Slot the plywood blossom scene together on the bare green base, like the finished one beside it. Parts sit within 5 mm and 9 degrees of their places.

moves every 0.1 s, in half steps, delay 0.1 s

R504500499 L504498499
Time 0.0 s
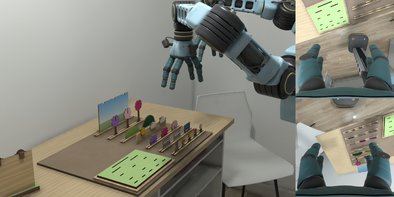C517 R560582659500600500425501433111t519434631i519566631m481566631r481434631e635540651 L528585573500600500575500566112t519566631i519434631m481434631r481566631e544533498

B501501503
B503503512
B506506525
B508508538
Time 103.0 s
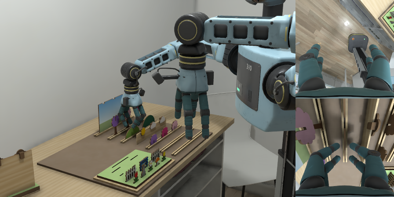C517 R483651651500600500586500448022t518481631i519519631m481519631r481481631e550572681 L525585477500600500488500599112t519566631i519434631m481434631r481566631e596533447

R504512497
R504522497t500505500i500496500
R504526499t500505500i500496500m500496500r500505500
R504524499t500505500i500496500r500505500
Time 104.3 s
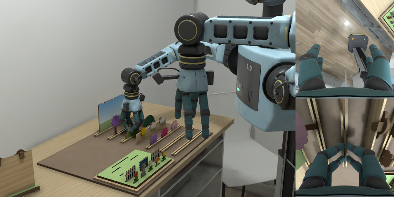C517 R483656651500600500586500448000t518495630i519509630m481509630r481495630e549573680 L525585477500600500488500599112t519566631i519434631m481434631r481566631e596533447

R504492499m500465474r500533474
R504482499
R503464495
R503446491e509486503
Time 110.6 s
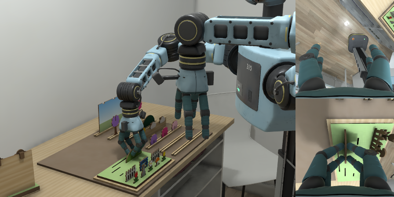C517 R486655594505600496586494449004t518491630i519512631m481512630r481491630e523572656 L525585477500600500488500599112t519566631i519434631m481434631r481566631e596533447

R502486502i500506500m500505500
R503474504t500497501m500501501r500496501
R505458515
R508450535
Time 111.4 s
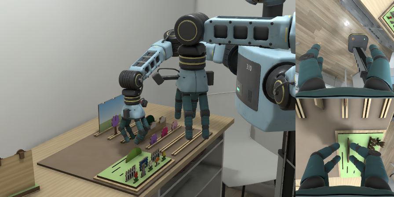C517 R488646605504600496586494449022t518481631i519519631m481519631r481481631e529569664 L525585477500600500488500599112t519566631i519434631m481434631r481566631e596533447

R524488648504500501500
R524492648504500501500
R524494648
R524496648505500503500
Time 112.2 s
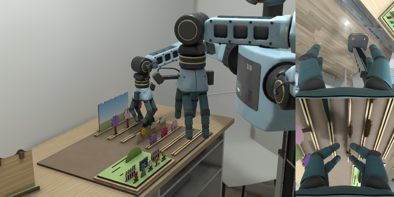C517 R495644651501600498586498449022t518481631i519519631m481519631r481481631e560573685 L525585477500600500488500599112t519566631i519434631m481434631r481566631e596533447

R523506642502500502500
R521510632
R516518603
R511522569504502501500
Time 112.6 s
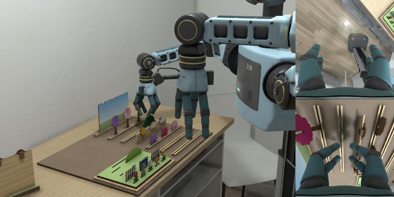C517 R499645673501600498586499449022t518481631i519519631m481519631r481481631e571575688 L525585477500600500488500599112t519566631i519434631m481434631r481566631e596533447

R506518538
hold
hold
hold
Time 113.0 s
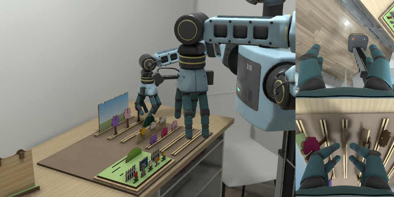C517 R500648679500600500586499448022t518481631i519519631m481519631r481481631e574576688 L525585477500600500488500599112t519566631i519434631m481434631r481566631e596533447

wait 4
R502498498
R501498496
hold
hold
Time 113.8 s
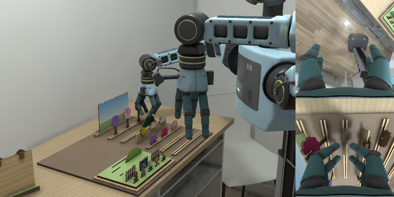C517 R500648679500600500586500448022t518481631i519519631m481519631r481481631e574576688 L525585477500600500488500599112t519566631i519434631m481434631r481566631e596533447

hold
hold
R504510497t500506500i500496501m500495500r500506500
R503520495
R503528495t500506500i500495500m500494500r500506500
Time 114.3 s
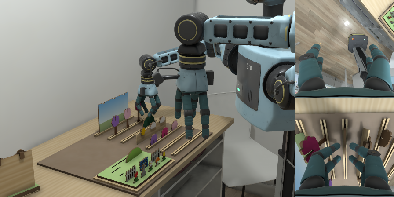C517 R500648679500600500586500448017t518484631i519518631m481517631r481484631e574576688 L525585477500600500488500599112t519566631i519434631m481434631r481566631e596533447

R504526497t500506500i500494500m500494500r500506500
R504522497t500506500i500494500m500494500r500506500
R502514500t500506500i500494500m500494500r500506500
R502508500t500505500i500494500m500494500r500506500
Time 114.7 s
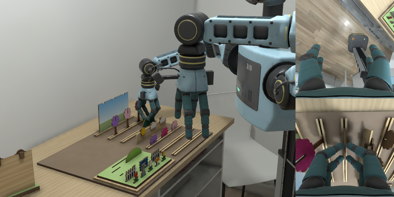C517 R500653679500600500586500448004t518491631i519511631m481510631r481491631e573576688 L525585477500600500488500599112t519566631i519434631m481434631r481566631e596533447

R502504500t500500499i500494500m500499500r500502500
Rt500507496i500491495m500490495r500509495
Rt500517491i500476486m500475485r500524485
Rt500525484i500465474m500464473r500536473
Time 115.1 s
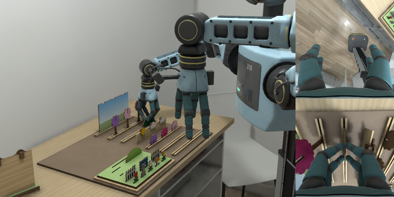C517 R500653678500600500586500448000t518493631i519508631m481508631r481493631e572576688 L525585477500600500488500599112t519566631i519434631m481434631r481566631e596533447

Rt500526483i500463471m500462470r500537470
Rr500536471
R502496500
R502486500
R502472498t500525484
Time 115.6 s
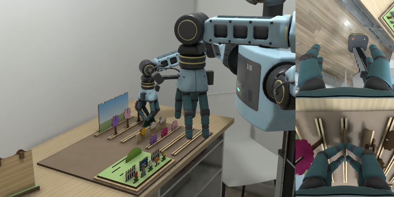C517 R500654679500600500586500448000t518494630i519508631m481508631r481494630e572576688 L525585477500600500488500599112t519566631i519434631m481434631r481566631e596533447

R500450490
R496432476
R489428445
R482432412
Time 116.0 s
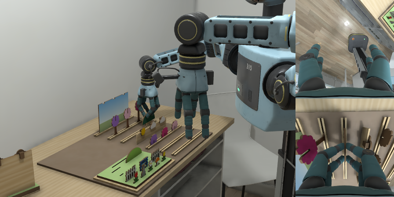C517 R499648677500600500585500448000t518494630i519508631m481508631r481494631e573576688 L525585477500600500488500599112t519566631i519434631m481434631r481566631e596533447

R475446380
R470460363498498500500
R469474355
R468482353
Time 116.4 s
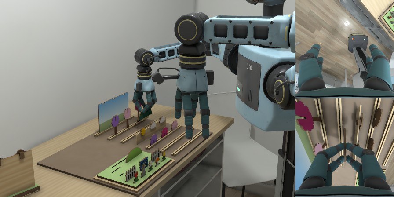C517 R495638662500600500586500448000t518494630i519508631m481508631r481494631e567574687 L525585477500600500488500599112t519566631i519434631m481434631r481566631e596532447

R470488353e403480461 Le498500500
R470490353e399476451
R470492353
R468494353
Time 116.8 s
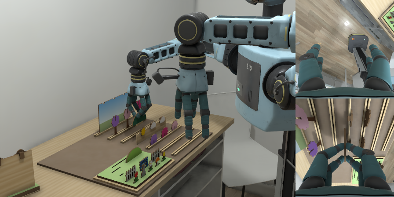C517 R489636636500600500586500449000t518495630i519508631m481508631r481494631e548570680 L525585477500600500488500599112t519566631i519434631m481434631r481566631e596533447

R468496353
R468500353
R468502353
R468504353
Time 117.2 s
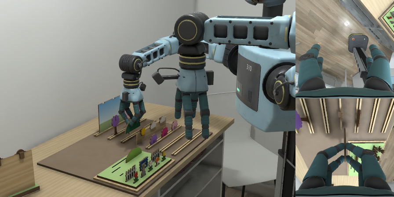C517 R484635616500600500586500449000t518495630i519508631m481508631r481494631e536569671 L525585477500600500488500599112t519566631i519434631m481434631r481566631e596533447

R468508353
R470512353
R471520355e437506374
R469528359
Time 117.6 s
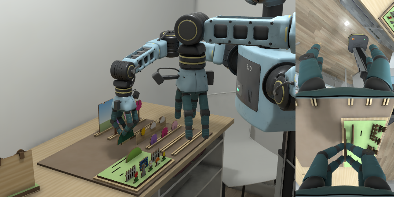C517 R478637593500600500586500449000t518495630i519508631m481508631r481494631e522569655 L525585477500600500488500599112t519566631i519434631m481434631r481566631e596533447

R473540381
R481552408
R489552445t500524485
R494546473
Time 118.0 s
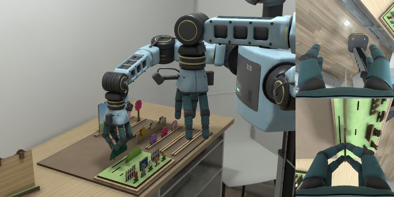C517 R473642573501600500586500449000t518495630i519508631m481508631r481494631e515571636 L525585477500600500488500599112t519566631i519434631m481434631r481566631e596533447

R497530494
hold
hold
hold
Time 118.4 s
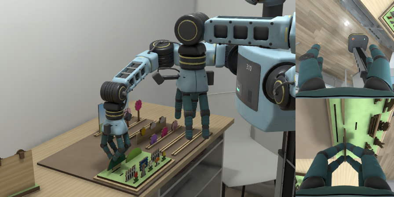C517 R472648569500600500586500449000t518494630i519508631m481508631r481494631e514574632 L525585477500600500488500599112t519566631i519434631m481434631r481566631e596533447

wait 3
R503500504
R501500506
hold
hold
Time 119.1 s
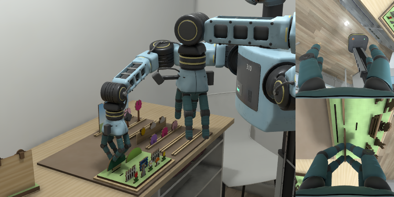C517 R472648570500600499586500449000t518494630i519508631m481508631r481494631e514574632 L525585477500600500488500599112t519566631i519434631m481434631r481566631e596533447

hold
R502498502
hold
hold
Rt500524486i500463470m500462470
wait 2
R500502502494500499500
R501506504489500498500
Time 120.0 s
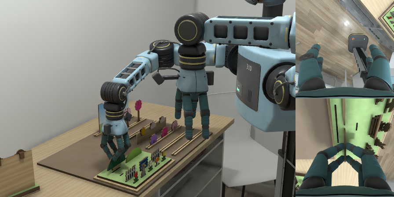C517 R472648570500600499586500449000t518494630i519508631m481507631r481494631e514574632 L525585477500600500488500599112t519566631i519434631m481434631r481566631e596533447

R501508504489500498500
R501508504492500499500
R501506504
R500504502
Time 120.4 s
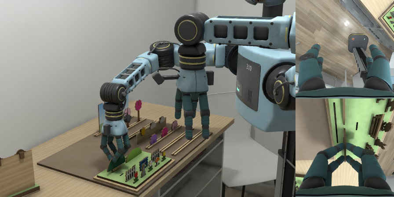C517 R472650570501600494586496449000t518494630i519508631m481507631r481494631e514576634 L525585477500600500488500599112t519566631i519434631m481434631r481566631e596533447

hold
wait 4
R502504500
R502506500502500498500
R502510498504500497500
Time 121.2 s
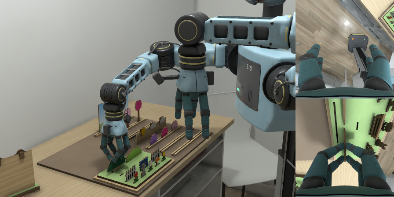C517 R472650570501600494586496449000t518494630i519507631m481507631r481494631e515576634 L525585477500600500488500599112t519566631i519434631m481434631r481566631e596533447

R500512498506500497500
R500514498506500497500
R502514500
R502512502
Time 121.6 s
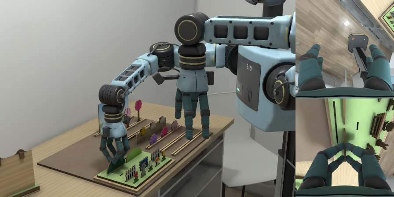C517 R472651570502600496586496449000t518494630i519507631m481507631r481494631e514577632 L525585477500600500488500599112t519566631i519434631m481434631r481566631e596533447

R502510502
hold
R502504502
hold
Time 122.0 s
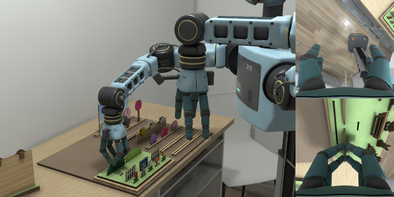C517 R472653570503600497586496449000t518494630i519507631m481507631r481494631e514577631 L525585477500600500488500599112t519566631i519434631m481434631r481566631e596533447

hold
R502500502t500512494i500479488m500478488r500521489
Rt500499500i500499500m500499500r500499500
R502498502t500498500i500502500m500502500r500498500
Rt500496500i500504500m500504500r500496500
Rt500490500i500510499m500510499r500490499
R502496502t500485500i500514499m500514499r500485499
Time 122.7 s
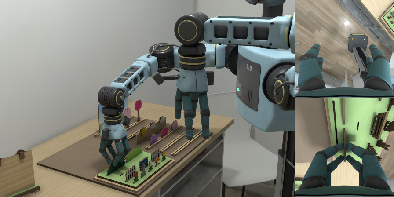C517 R472652570503600497586496449004t518490631i519511631m481511631r481490631e514577631 L525585477500600500488500599112t519566631i519434631m481434631r481566631e596533447

R503486504t500489500i500510500m500510500r500489500
R503472504t500495500i500505500m500505500
R502452512
R500436526
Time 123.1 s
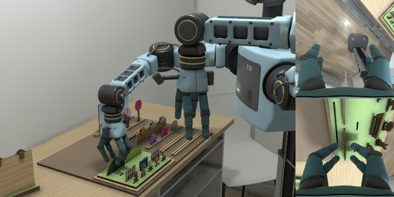C517 R472650570503600497586496449028t518478631i519522631m481522631r481478631e514577632 L525585477500600500488500599112t519566631i519434631m481434631r481566631e596533447

R495432559
R493436594
R489450623502500502500
R490464639
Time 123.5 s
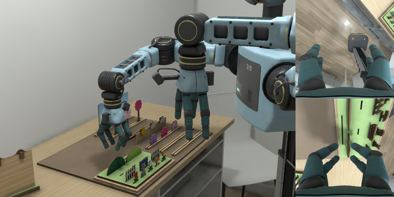C517 R471640579502600497586496449028t518478631i519522631m481522631r481478631e516572639 L525585476500600500488500599112t519566631i519434631m481434631r481566631e596533447

R489476648
R490482650
R488486650502500502500
R487490648e550494575
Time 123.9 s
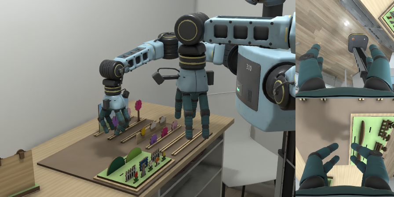C517 R469636602501600498586497449028t518478631i519522631m481522631r481478631e522570654 L525585477500600500488500599112t519566631i519434631m481434631r481566631e596533447

R489492648
R489494648502500502500
R490496650
R487500648504500501500
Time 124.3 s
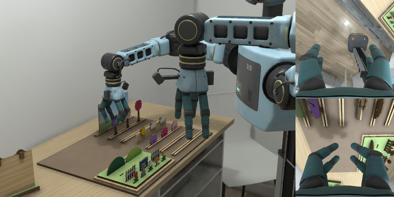C517 R468635625501600498586499449028t518478631i519522631m481522631r481478631e530569666 L525585477500600500488500599112t519566631i519434631m481434631r481566631e596533447

R489504644
R491508631
R494516600
R497520567
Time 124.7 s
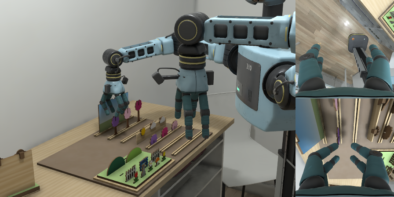C517 R466636647500600499586499449028t518478631i519522631m481522631r481478631e537571672 L525585477500600500488500599112t519566631i519434631m481434631r481566631e596533447

R499518535
hold
hold
hold
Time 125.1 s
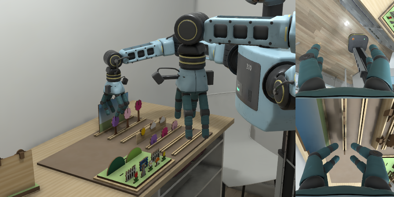C517 R465638653501600500586499449028t518478631i519522631m481522631r481478631e539572674 L525585477500600500488500599112t519566631i519434631m481434631r481566631e596533447

R502498500
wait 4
R502498498
hold
hold
R502498498
hold
hold
R504516499t500504500i500496500m500495500r500505500
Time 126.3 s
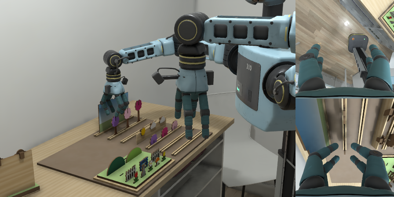C517 R465638653500600500586500449028t518478631i519522631m481522631r481478631e538572673 L525585477500600500488500599112t519566631i519434631m481434631r481566631e596533447

R504534499
R504546499t500504500i500496500m500495500
R502548500t500504500i500496500m500495500r500505500
R502540500t500504500i500496500m500495500r500505500
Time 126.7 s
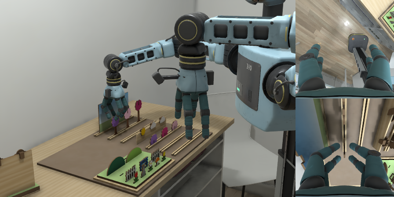C517 R465643653501600500586499449020t518482631i519518631m481517631r481483631e538573673 L525585477500600500488500599112t519566631i519434631m481434631r481566631e596533447

R502536500t500504500i500496500m500495500
R502526500t500504500i500496500m500495500r500505500
R504520499t500504500i500496500m500495500r500505500
Rt500504500i500496500m500495500
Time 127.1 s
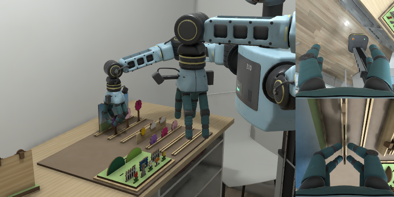C517 R465649653501600500586499449010t518487631i519514631m481511631r481488631e537575672 L525585477500600500488500599112t519566631i519434631m481434631r481566631e596533447

Rt500504500i500496500m500495500r500505500
Rt500504500i500496500m500495500r500505500
R502500500t500504500i500496500m500501500r500499500
Rt500499500i500496500m500500499e495494497
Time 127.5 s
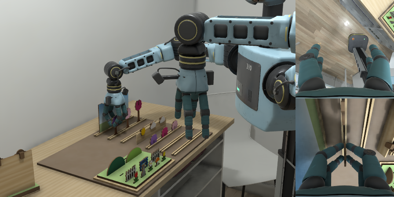C517 R466650653500600500586500449002t518491631i519510631m481508632r481491632e537575672 L525585477500600500488500599112t519566631i519434631m481434631r481566631e596533447

Rt500509496i500486494m500483492r500516492
Rt500519489i500473483m500469481r500531482
R502498500t500526483i500465473m500462471r500539471
R502488500
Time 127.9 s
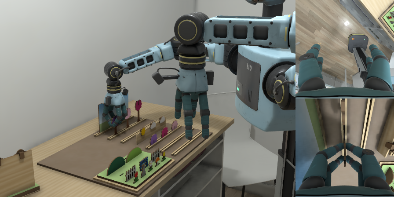C517 R466650653500600500586499449000t518493630i519507630m481507631r481493631e537575672 L525585477500600500488500599112t519566631i519434631m481434631r481566631e596533447

R502474500i500466473
R505454495t500524485
R510438486
R526432459
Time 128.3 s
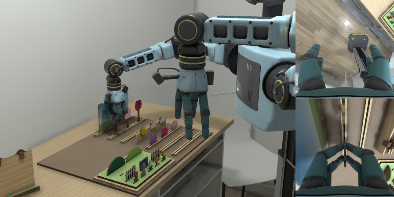C517 R466646653500600500586500448000t518494630i519507630m481507631r481493630e537574673 L525585477500600500488500599112t519566631i519434631m481434631r481566631e596533447

R541436429
R557450402
R565464384
R570478377498500500500
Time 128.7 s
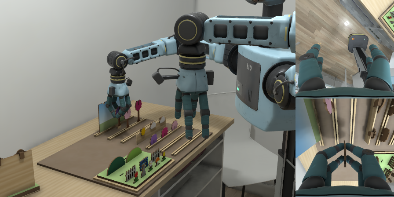C517 R471637642500600500586500449000t518494630i519507630m481507631r481493630e540571675 L525585477500600500488500599112t519566631i519434631m481434631r481566631e596533447

R571486375e491488491
R573492373
R575496373
R574500371
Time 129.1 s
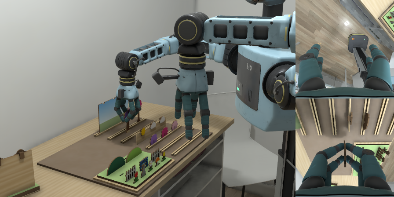C517 R481634622499600500586501448000t518494630i519507630m481507631r481493630e539569674 L525585477500600500488500599112t519566631i519434631m481434631r481566631e596532447

R573506373
R571514377
R565524388
R551538415e460504452
